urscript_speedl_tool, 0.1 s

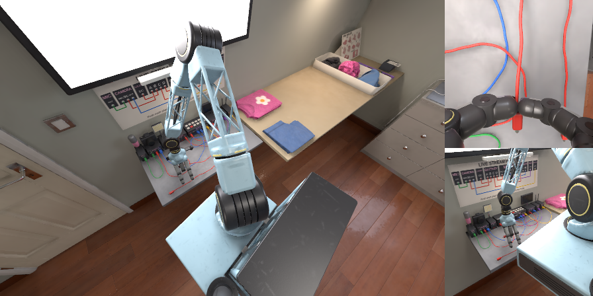R -262 917 517, 0 100 -3, 46 -2 -89, 0, tips 0 -13 158, 30 110 168, 0 9 160, -30 110 168. Base. Camera 995, 0 81 59, 100 0 0

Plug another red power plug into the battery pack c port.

speedl(in_tool([0.039, -0.135, -0.022, 0.04, -0.06, 1.13]), a=5)
rq_move(255)
set_thumb([0.000, 0.000, 0.000])
set_index([0.000, 0.010, -0.006])
set_middle([0.000, 0.000, 0.000])
set_ring([0.000, 0.000, 0.000])
set_base([0.000, 0.000, 0.00])
